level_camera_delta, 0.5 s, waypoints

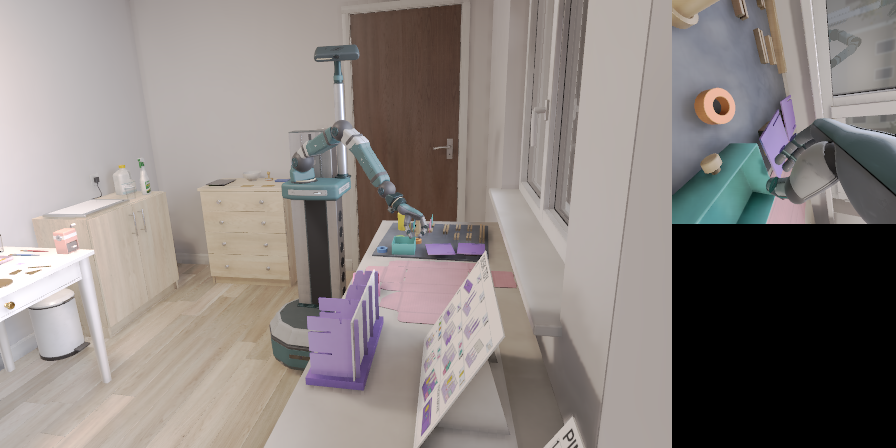R 297 593 1835, -6 81 -58, 98 -5 -18, 19, tips 15 29 124, 21 64 125, 4 64 125. Base. Camera 669, -1 28 96, 100 5 0

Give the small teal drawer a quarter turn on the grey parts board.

R499526500500500500498t500503500i500499500m500497500 B500500500
